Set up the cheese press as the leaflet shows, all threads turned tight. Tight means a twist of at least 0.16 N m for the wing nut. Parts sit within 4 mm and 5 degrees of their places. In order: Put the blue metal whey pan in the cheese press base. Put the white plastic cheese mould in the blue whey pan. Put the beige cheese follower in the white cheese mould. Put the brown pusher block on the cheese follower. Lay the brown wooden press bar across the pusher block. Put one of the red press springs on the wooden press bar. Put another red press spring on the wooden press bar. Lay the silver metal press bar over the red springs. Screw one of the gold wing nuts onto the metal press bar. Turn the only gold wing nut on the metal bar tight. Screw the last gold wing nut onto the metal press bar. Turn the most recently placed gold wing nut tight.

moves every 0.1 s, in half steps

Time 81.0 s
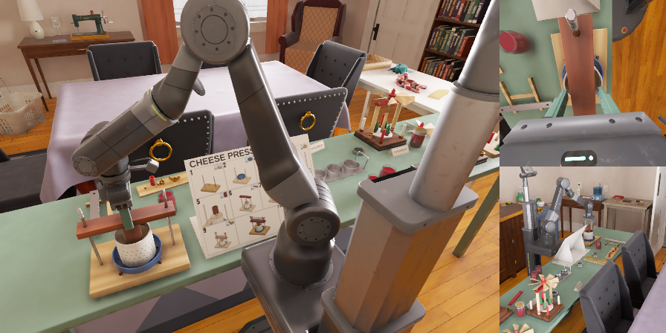C534 R422639391500600500537500407057e489518375

R505454516
R511446537500502500500
R518460572500508500500
R524484606500516500500
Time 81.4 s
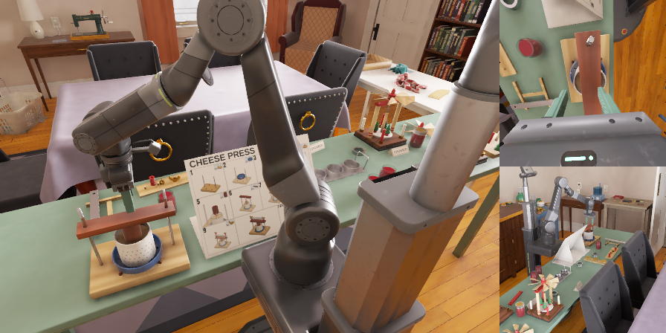C534 R424630399500600500535500406057e495515378

R527506623500522500500
R530516626502524499500
R530524626502526499500
R530526626503526500500
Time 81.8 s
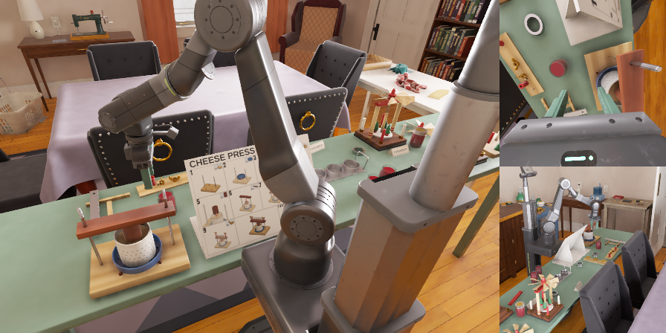C534 R429632426500600499518499402057e492517389

R530528626501526502500
R529528625500526500500
R529530625502528499500
R529530625502526499500
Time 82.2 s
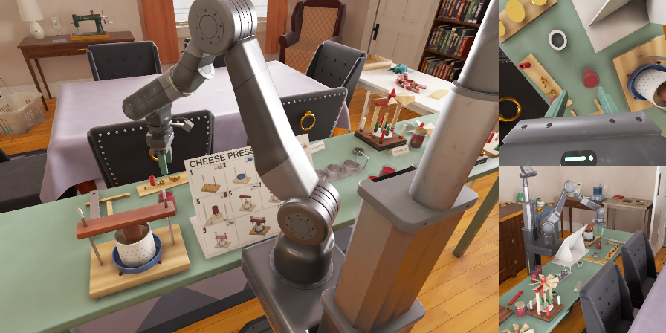C534 R435639453500600499498499400057e488523403

R530528623503526500500
R529530622501526502500
R528534620501526502500
R527540616502524499500
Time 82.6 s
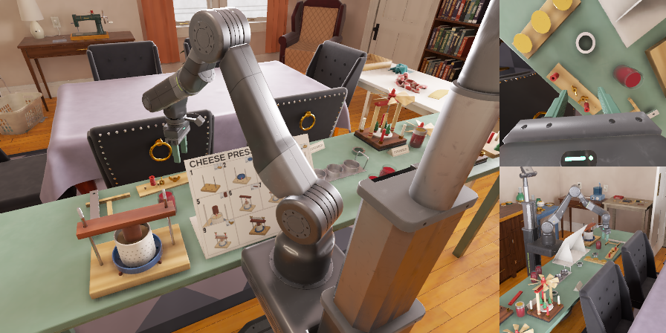C534 R441646480499600499479499402057e485532420

R525546600502518499500
R520552581501512502500
R512556549501506502500
R506556521
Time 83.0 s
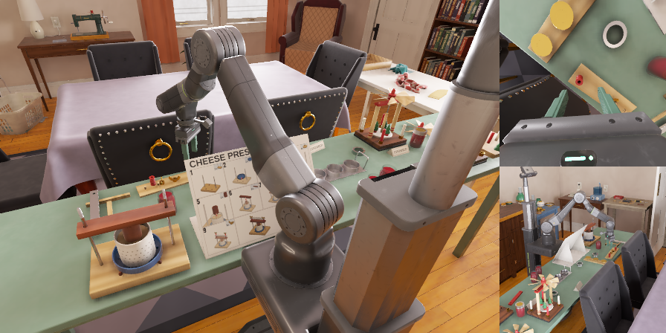C534 R445657497500600499470499405057e482542434

R501546504
R502532499
R502516499
hold
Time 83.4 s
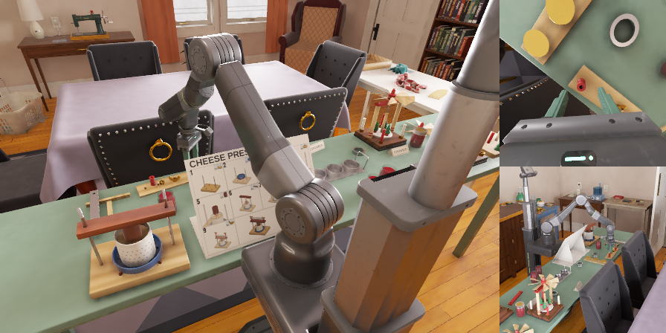C534 R445665498500600500470500405057e480546436

hold
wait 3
R500498497
hold
hold
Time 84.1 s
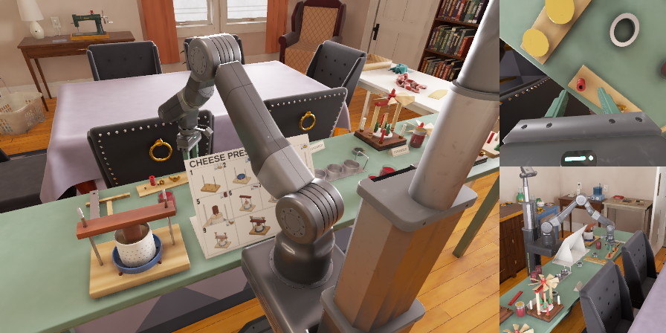C534 R444665498500600500470500405057e480546436

hold
R503498498
hold
R502498499
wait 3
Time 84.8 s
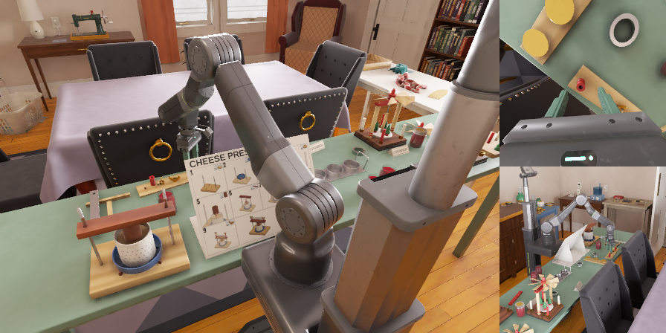C534 R445665498500600500470500405057e480546436

R502508503500500500479
R504520505
R504536505
R501546502
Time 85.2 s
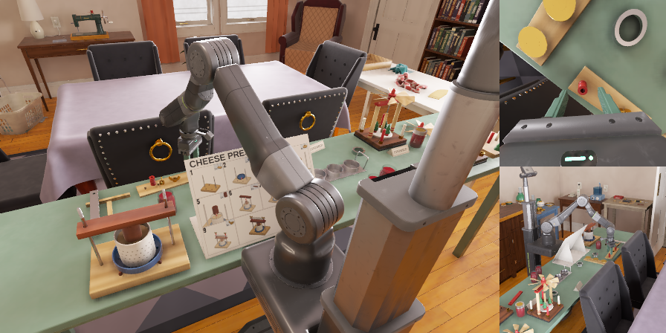C534 R445671499500600500470500405052e479549438

R502542499
R502528499
R502514499
hold
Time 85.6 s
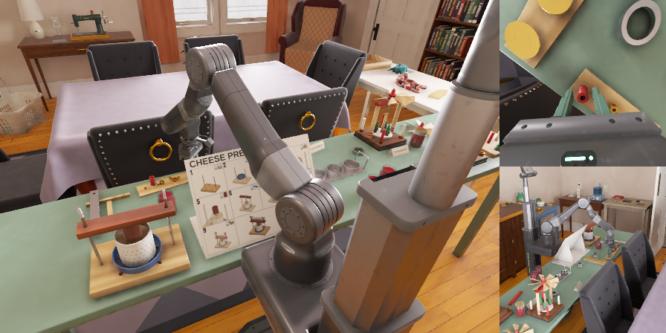C534 R445676499500600500470500405036e477553440

hold
hold
R502498499500500500464
hold
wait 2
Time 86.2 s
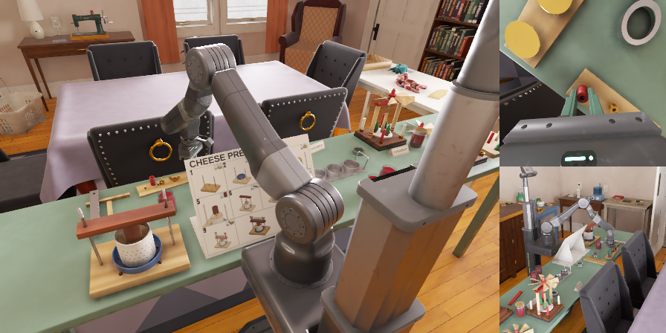C534 R445676499500600500470500405019e477553440

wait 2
R502490499
R502478499
R502458499
R503438498
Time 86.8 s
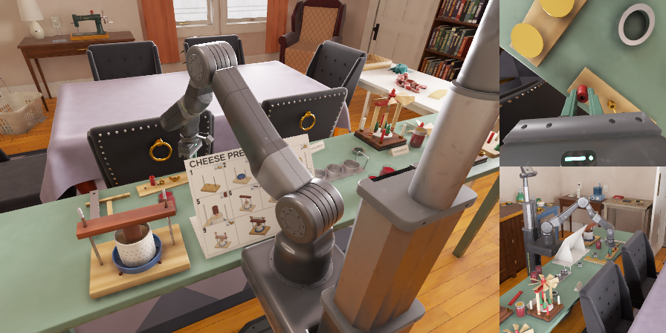C534 R445672499500600500470500405019e478550439

R502414499
R503392498
R502386476
R499394440
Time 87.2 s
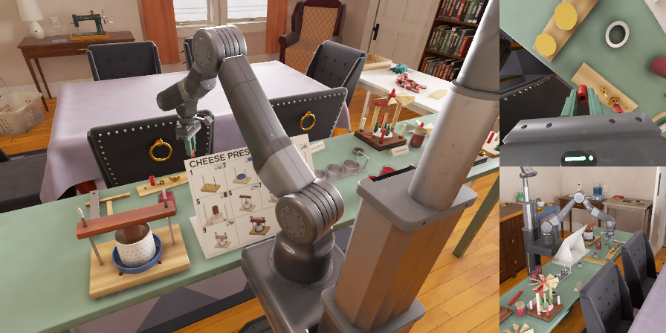C534 R445651497500600500470500405019e484539431

R497410408
R494424391
R493436384
R491444381
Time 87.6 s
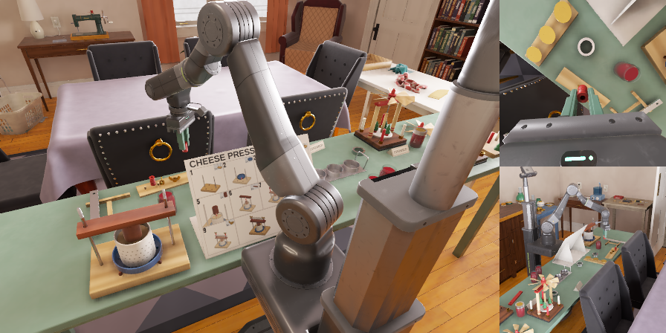C534 R443634475500600500470500405019e491525413

R489448379
R490450376
R490450376
R490450376
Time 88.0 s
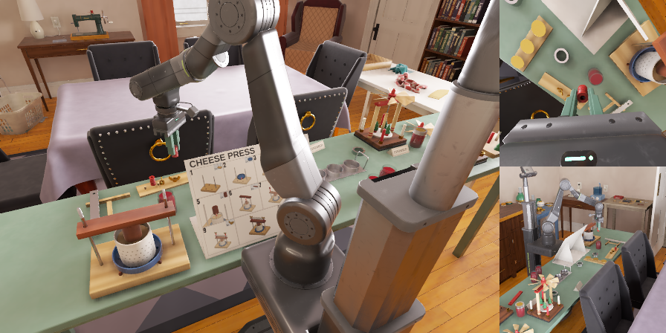C534 R441623449500600500470500405019e500516396

R491450375
R494450375
R498450377
R504452378
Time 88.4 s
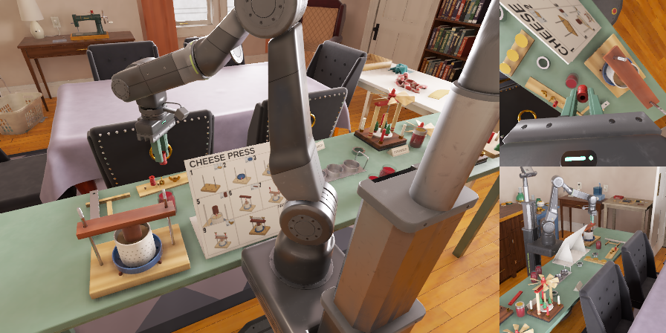C534 R440613423500600500470500405019e511510383

R512460389
R522472407
R524488433
R521506461
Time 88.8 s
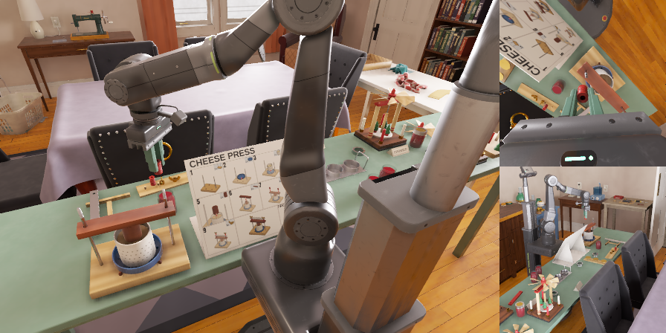C534 R443607403500600500470500405019e523508377

R514512482
hold
hold
hold
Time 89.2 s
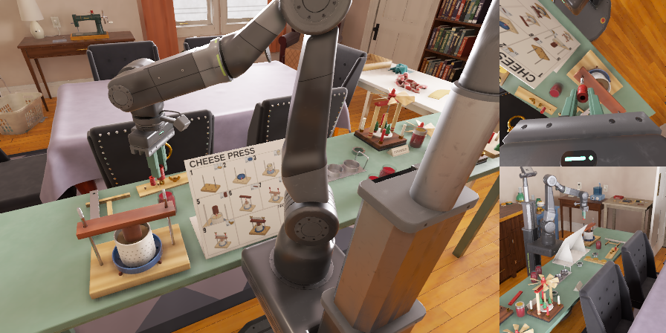C534 R445608400500600500470500405019e524508376

R501500502
hold
R502502503
hold
R501500502
hold
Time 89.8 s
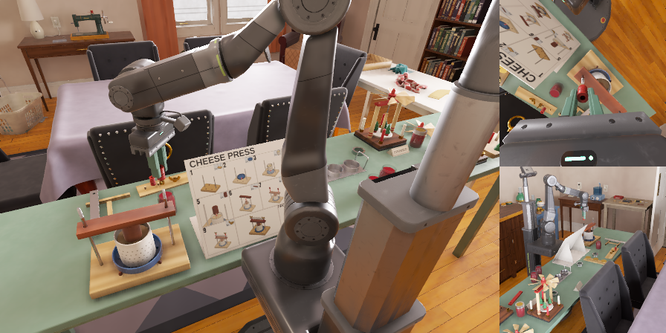C534 R445609401500600500470500405019e524508376

hold
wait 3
R500512500
R500526500
R500534500
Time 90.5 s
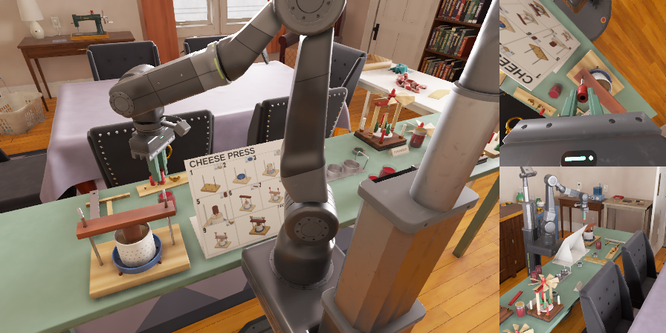C534 R445612401500600500470500405019e522508376

R503536500
R503528500
R503520500
R501516502
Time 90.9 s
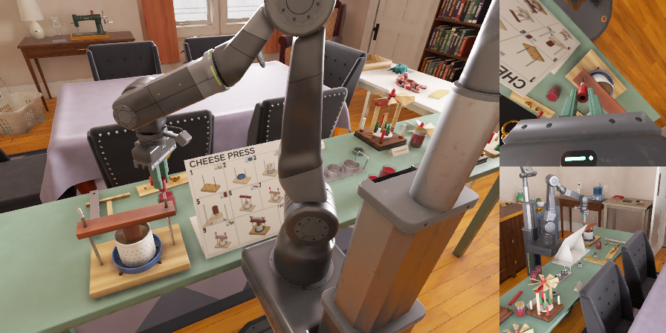C534 R445618401500600500470500405019e519509377

R501520502
R501530502
R502540499
R502546499
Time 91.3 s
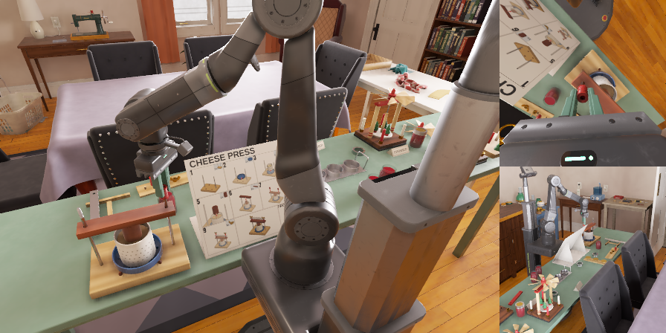C534 R445626401500600500470500405019e515509377

R501546502
R501538502
R503524500
R503512500
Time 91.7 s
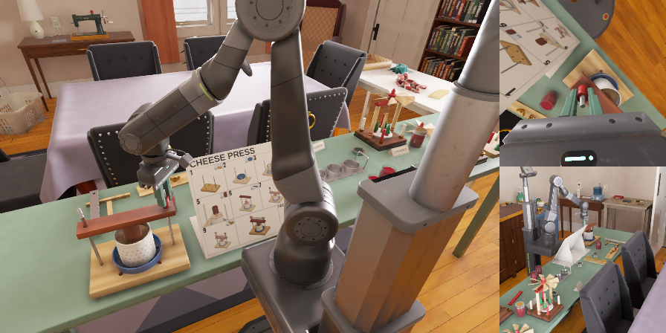C534 R445633401500600500470500405019e509511378

hold
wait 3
R502498499500500500517
hold
hold
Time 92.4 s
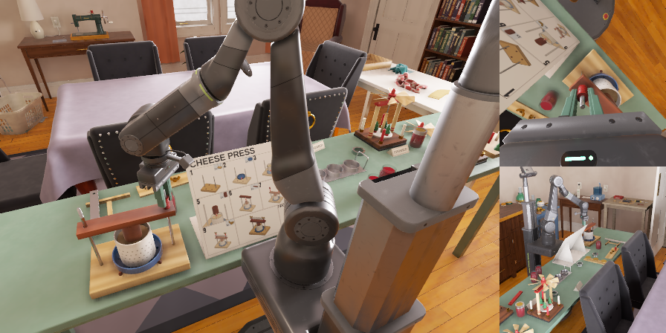C534 R445633401500600500470500405019e508511378

hold
hold
hold
R501498502
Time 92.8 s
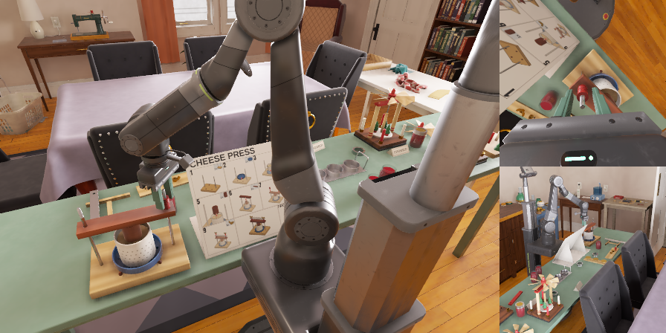C534 R445633401500600500470500405036e508511378

R501486502
R503468500
R503442500
R499424508
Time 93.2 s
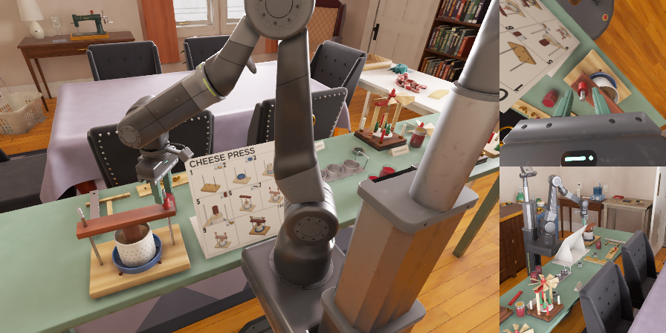C534 R445626401500600500470500405036e513510377

R482436542
R464462581
R451502606502498499500
R447530615502496499500
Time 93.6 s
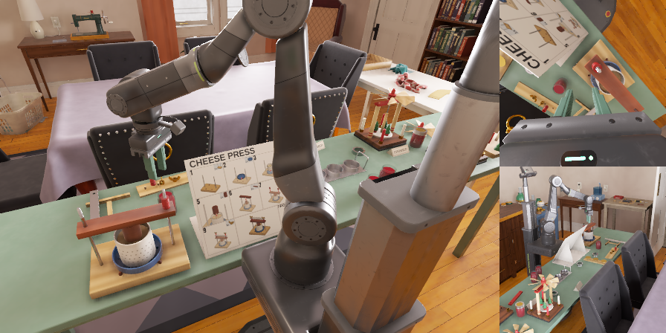C534 R438618415500600500470500405036e509511381

R448548616500496500500
R448554616501496502500
R448556616501496502500
R449556613501496502500
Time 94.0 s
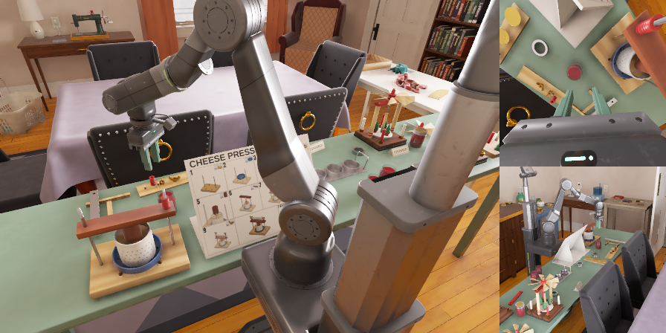C534 R426628440500600499473500404036e490520395

R449558613501496502500
R450558612
R452562611501496502500
R454566607
